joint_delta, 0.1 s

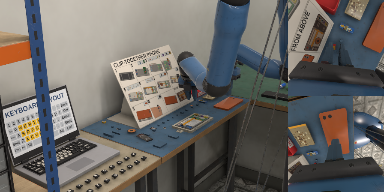R joints 11 -15 122 0 -107 -100, 333 -264 60, 0 0 -100, -100 1 0, 0. L joints -37 13 87 16 -79 140, 453 -136 51, 11 -42 -90, -97 -24 -1, 19. Torso joints 771. Base. Camera -528 1428 706, 60 -73 -33, -78 -62 -3

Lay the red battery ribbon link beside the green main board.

R499499501500500501500 L504498465522557497500 B500500500
